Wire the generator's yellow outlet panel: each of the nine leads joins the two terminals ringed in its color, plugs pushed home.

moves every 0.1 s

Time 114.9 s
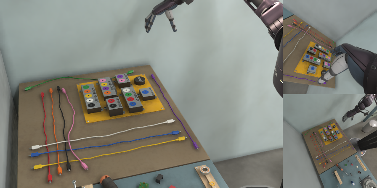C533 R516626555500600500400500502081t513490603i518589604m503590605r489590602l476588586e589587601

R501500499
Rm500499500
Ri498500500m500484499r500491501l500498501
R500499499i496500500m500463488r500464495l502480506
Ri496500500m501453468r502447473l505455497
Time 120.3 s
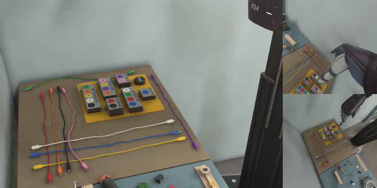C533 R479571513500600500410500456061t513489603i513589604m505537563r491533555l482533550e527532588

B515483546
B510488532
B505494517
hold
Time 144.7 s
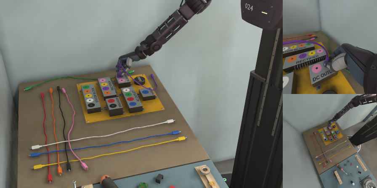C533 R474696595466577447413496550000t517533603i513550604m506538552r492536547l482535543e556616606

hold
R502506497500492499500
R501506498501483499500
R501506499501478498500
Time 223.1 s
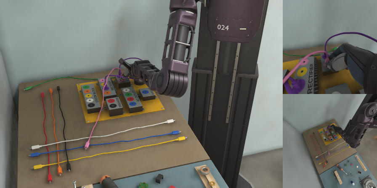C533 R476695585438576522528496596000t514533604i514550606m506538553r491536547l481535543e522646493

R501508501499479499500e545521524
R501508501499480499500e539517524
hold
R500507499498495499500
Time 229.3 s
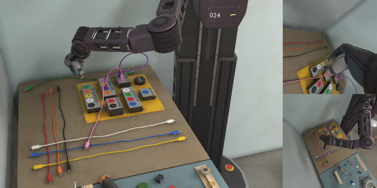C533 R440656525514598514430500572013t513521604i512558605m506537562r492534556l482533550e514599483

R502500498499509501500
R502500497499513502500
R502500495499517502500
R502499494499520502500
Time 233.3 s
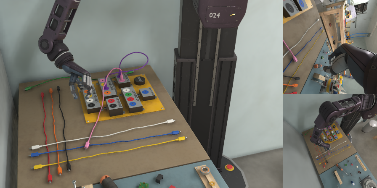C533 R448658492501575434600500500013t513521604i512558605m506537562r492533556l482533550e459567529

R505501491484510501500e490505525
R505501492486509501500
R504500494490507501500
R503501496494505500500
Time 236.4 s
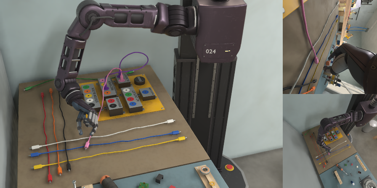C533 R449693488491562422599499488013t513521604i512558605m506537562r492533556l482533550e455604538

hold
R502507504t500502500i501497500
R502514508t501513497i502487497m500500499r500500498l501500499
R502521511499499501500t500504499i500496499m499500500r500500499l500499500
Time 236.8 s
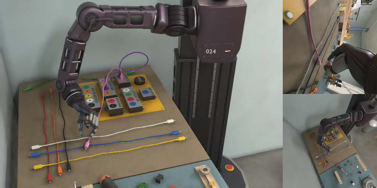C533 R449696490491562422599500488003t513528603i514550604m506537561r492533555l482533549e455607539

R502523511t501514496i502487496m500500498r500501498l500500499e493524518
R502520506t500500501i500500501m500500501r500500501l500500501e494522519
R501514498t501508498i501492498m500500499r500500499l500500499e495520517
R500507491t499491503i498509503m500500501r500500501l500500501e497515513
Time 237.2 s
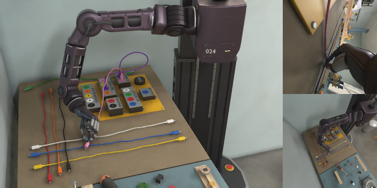C533 R449703492491561421599500489000t514534602i514545603m505537561r492534554l482533549e453615545

R500503486i498510502m500500501e498514513
R500501486i498512503e498512512
R500500489i499507501
Ri500501500
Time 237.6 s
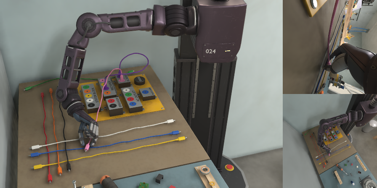C533 R449704487491561421599500489009t513525605i512556606m505537562r492534555l482533550e452619549

Ri500498500
R501499500
hold
hold
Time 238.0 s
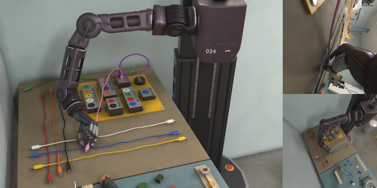C533 R449704487491561421599500489009t513524605i512555606m505537562r492534555l482533550e452619549

hold
Rt500506500i501493500
hold
Rt500506500i501492500
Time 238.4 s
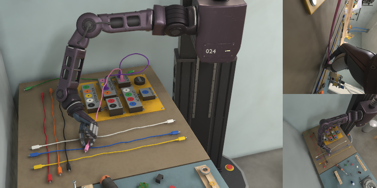C533 R449704487491561421599500489003t513528605i513551606m505537562r492534555l482533550e452619549

Rt500506500i501492499
Rt500505500i501492499
Rt500503499i501495499
Rt501514495i502485495m500500499r500500499l501500499
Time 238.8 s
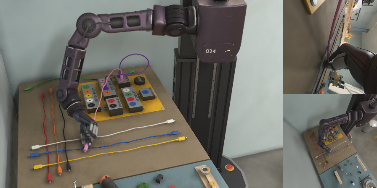C533 R449704487491561421599500489000t512531605i514546606m505537562r492534555l482533550e452619549

Rt503523490i505476489m500500497r500500497l501500498
Rt504529486i506471484
Rm500500497l501500498
Rt503526487i505475486m500500497r500500498l500500498
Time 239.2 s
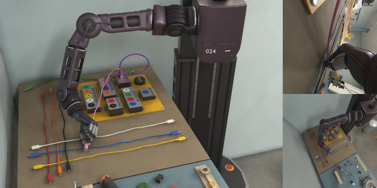C533 R449704487491561421599500489000t513533605i514543605m505537559r492534553l482533548e452619549

Rt502518493i503483492r500500498
Rt501515494i502486494m500500497r500500498l500500498
Rr500500498
Rt502516494i502484493m500500498r500500498l500501498
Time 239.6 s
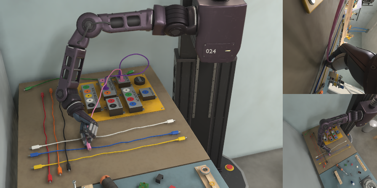C533 R449704486491561421599500489000t511536603i517541605m505537555r492534550l482533545e452619549

Rt503517493i501482491m500500498r500500498
Rt504515494i501484492m500500498r500501498l500501498
Rt504513495i502487494m500500499r500501499l500500499
Rt504502499i500498499m500500503r500500503l501499502
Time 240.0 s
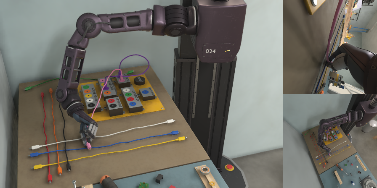C533 R448704487491561421599500489000t510536603i515541605m506537554r492534548l482534544e452619549

Rt503491501i498512501m500501506l501499505
Rt503487501i498516501m500501506r500500506l500499504
Rt502487501i498515500m500500505r500500504
Rt500493500i499507500m500499503r500500503l500500501
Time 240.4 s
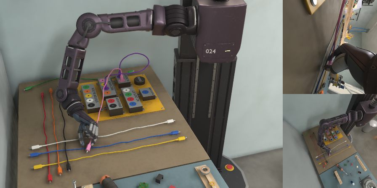C533 R448704487491561421599500489010t513523604i513555605m506537561r492534554l482533548e452619549

Rm500499502l500500501
Rl500500501
Rl500500501
hold
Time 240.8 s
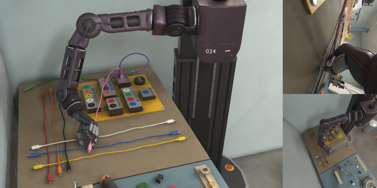C533 R449704487491561421599500489011t512522604i513556605m506537562r492534555l482533549e452619549

hold
R501498500
hold
R501498500500501500500
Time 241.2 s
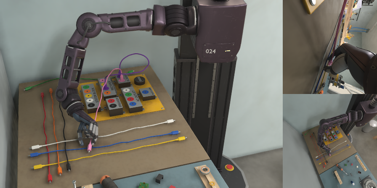C533 R448704487491561421599500489012t512522604i513556605m506537562r492534555l482533549e452619549

R502498500500504500500
R502498500500508500500
R503498500500513500500
R503498500500517500500
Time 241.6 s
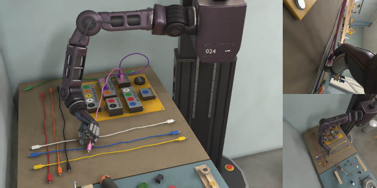C533 R449703486482561423597500477012t512522604i513556605m506537562r492534555l482533549e452616548

R503498500500520500500
R503498499500521500500
R503498499500522500500
R503498499500522500500
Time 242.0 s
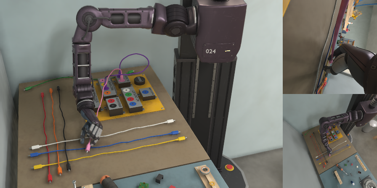C533 R449703486464561430589500454012t512522604i513556605m506537562r492534555l482533549e452612547

R503498499500522500500
R503498499500522500500
R503499499500522500500e500500499
R502499499500521500500
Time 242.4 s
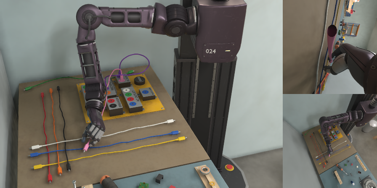C533 R449702486445561443572499431012t512522604i513556605m506537562r492534555l482533549e452610548

R502499498500522500500
R502498498500522500500
R502498498500522500500
R501498498500521501500
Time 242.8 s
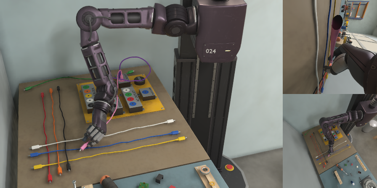C533 R449702486432561461549499413012t512522604i513556605m506537562r492534555l482533549e452613548

R501498498500522501500
R501498498500522500500
R502499498500522500500
R502499498500522500500
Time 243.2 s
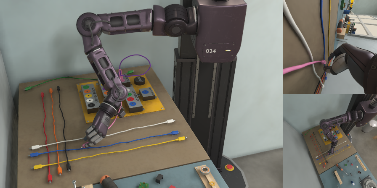C533 R449701486422561485519499402011t512522604i513556605m506537562r492534555l482533549e452621551

R501498498500521500500
R501498498500520500500
R501499500500516500500
R501500501500509500500
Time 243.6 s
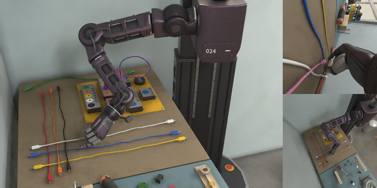C533 R449701487421562504495500400011t512522604i513556605m506537562r492534555l482533549e453632553

hold
hold
hold
hold
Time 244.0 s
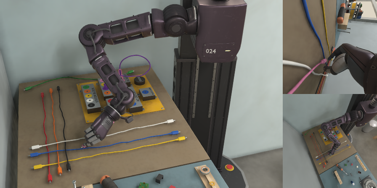C533 R449701487421562505494500400011t512522604i513556605m506537562r492534555l482533549e453633553

R501498499t500502500i500497500
R501496499500499500500t501508499i501491498m500500499r500500499l501500499
R501494500500496500500t501503500i501496499m499500500r500500501l500500501
R501494501500493500500t500500501i500502500l500500501
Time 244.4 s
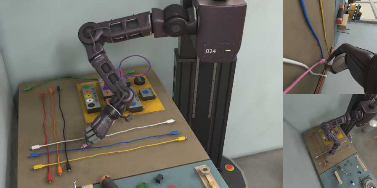C533 R449700487421562503496500400004t513527604i513550604m505537562r492534555l482533549e453631553

R501495502500488501500m500500501r500500501
R501496502500484500500
R501496502500482500500t500499500
R500497502500481500500
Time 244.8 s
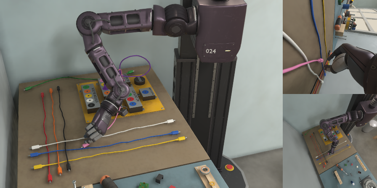C533 R449698487422561486518499402008t513524605i513554605m505537563r492534556l482533550e452620550

R501497502500481500500
R500498502500481500500
R500497502500481500500
R500498502500481500500
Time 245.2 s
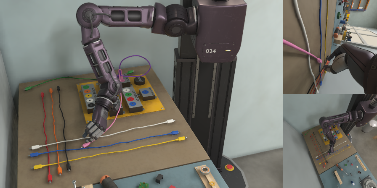C533 R449697487427561469539499408009t513524605i513554605m505537563r492534556l482533550e452610548

R500497502501481500500e504483492
R500498502501481500500
R500498502500482500500
R500498501500485500500e502493495
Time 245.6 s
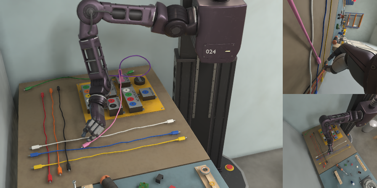C533 R449696487439561450563500422009t513524605i513554605m505537563r492534556l482533550e454605546

R500498501500489500500
R501499501500493500500e502496493
hold
hold
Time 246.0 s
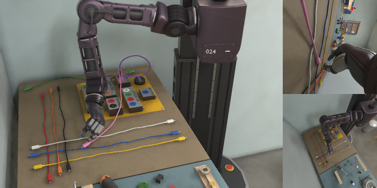C533 R449696487443561445569500428009t513524605i513554605m505537563r492534556l482533550e454603543

hold
R501503500
R501508501500501500500
R500514501500502500500
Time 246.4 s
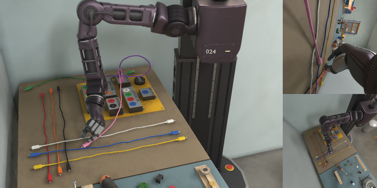C533 R449698488443561446569500427009t513524605i513554605m505537563r492534556l482533550e454604544

R500516501500503500500
R500515501
R501512501
R501507500
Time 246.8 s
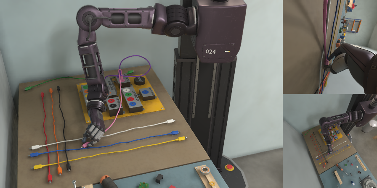C533 R449704488442561447567499426009t513524605i513554605m505537563r492534556l482533550e453611546

R501504500
R501502500
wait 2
R501502500
Ri500501501
hold
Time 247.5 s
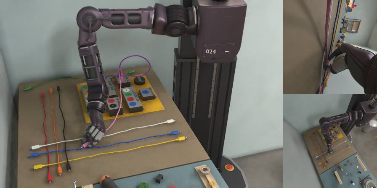C533 R449704488442561446567499426008t513524605i513554605m505537563r492534556l482533550e452612547

R501503500
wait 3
R500504500
Ri500502501
hold
hold
Ri500503500
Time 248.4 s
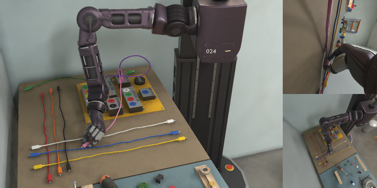C533 R449704488442561446567499426008t513524605i513554605m505537563r492534556l482533550e452613547

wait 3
R501505500i500503501
hold
Ri500504501
R500506500
hold
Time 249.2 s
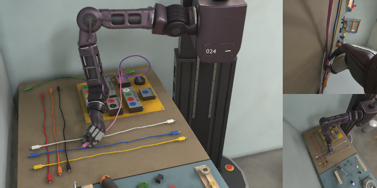C533 R449704488442560446567498426008t512524605i513554605m505537563r492534556l482533550e452613547

hold
R500507500t500506500i500497501
Ri500496500
R500508500t501506500i501495500
Rt501502500i501495500
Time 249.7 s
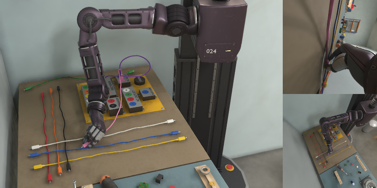C533 R449704488442560445567498426004t512528605i513552606m505537563r492534556l482533550e452614548

Rt501512496i502486496m500500499r500500499l500500499
Rt503524490i505476489m500500497r500500497l501500498
Rt504531485i507468483
Rm500500497l501500498
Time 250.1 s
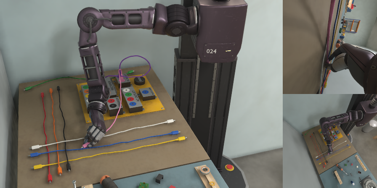C533 R449704488442560445567498426000t512530604i513550606m505537561r492534554l482533549e452614548

Rm500500497r500500498l500500498
Rr500500498l500500498
Rm500500497r500500498l500500498
hold
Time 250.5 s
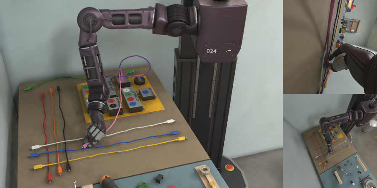C533 R449704488442560445567498426000t510532604i513550606m506537557r492534551l482533546e452614548

Rm500500497r500500498l500501498
R499507501t506527487i507470484r500500498
R499504501t506526488i506470485m500500498r500500498l500501498
R499499501
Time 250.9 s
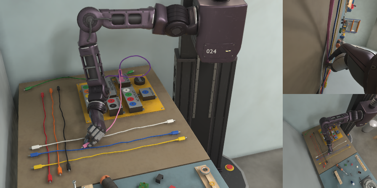C533 R449704488442561446567498426000t511533604i513551606m506537554r492534549l482534544e452613547

R499493501t505525488i506471485m500501498r499501499l500501499
R499489500
R501488500t504522490i505475488r500501499l500501499
R502491500t503514495i503482493r500501499
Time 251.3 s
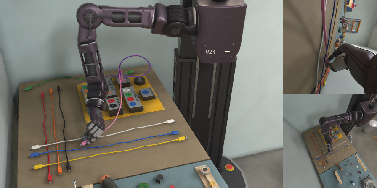C533 R449701488442561447567499426000t511532604i513550606m506538553r492535548l482535543e453608545

Rt503511496i503485495
Rt502512496r500501499
hold
Rr500501500
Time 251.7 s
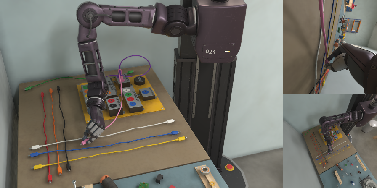C533 R449700488442561447567499426001t512530605i515550606m506538552r492536547l482535542e453607545

hold
R501499500
R501496501501500500500
R501492503502498499500
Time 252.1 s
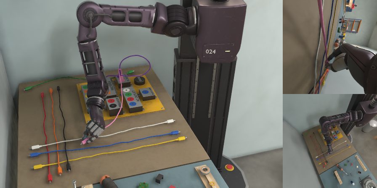C533 R449700488442562447567500426001t511530605i515549606m506538552r492536547l482535542e453607545

R501484507503495497500t503514495i500486495
R501476511505492495500
R500468516508489493500e517457481
R500464519510487492500t503516494i503483493e523456473
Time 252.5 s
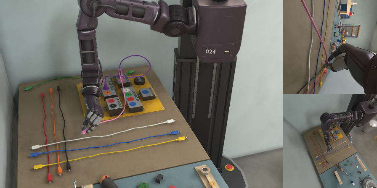C533 R449690493453570446575500434001t512530605i513550606m506538552r492536547l482535542e457595540

R500463521511485491500t503519493i504481492e526460472
R501464521512485491500t503521492i504479491e525467477
R501466522513485492500t503523490i504477490
R501469524513485493500t503525488i505475488
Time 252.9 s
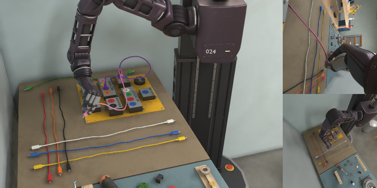C533 R449677502472582451587500450000t512531604i514549606m506538552r492536547l482535542e467580531

R501476526513485493500t504526488i505474487e513488490
R501483528513486494500e506495494
R500489530513486495500t504525488e503500494
R501493531514486495500e501504491
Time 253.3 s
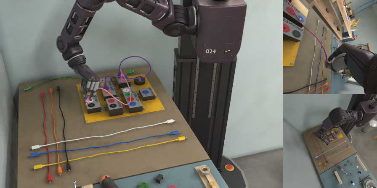C533 R450671513487591462595500468000t512531604i513549606m506538552r492536547l482535542e471576527

R501495531514485496500e501506490
R502495531514485497500e502506490
R502496532514485498500e502507489
R503495532515485498500e503506488
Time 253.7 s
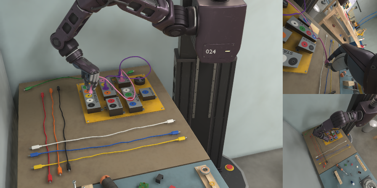C533 R451669526497598478599501487000t512532604i513549606m506538552r492536547l482535542e472578523

R502495531515486499500t503522490i504477489e503506488
R503495531515486499500t503519492i504479491e504506488
R503496531514486500500t503522490i504477489e505508484
R503496532514485501500t502515495i502483494e507509481
